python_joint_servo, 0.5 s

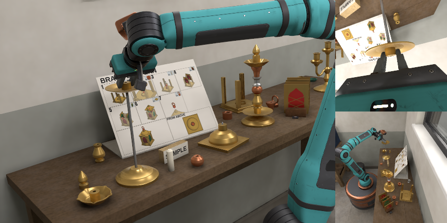R joints -69 -24 115 -49 73 78, 361 330 297, 78 0 -63, 0 100 0, 27. Camera -636 690 516, 86 -42 -29, -46 -89 -9
arm.servo_j([-1.207, -0.410, 1.999, -0.862, 1.280, 1.353])
arm.gripper.move(0.027)

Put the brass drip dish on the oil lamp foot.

arm.servo_j([-1.213, -0.414, 2.052, -0.890, 1.250, 1.403])
arm.gripper.move(0.025)
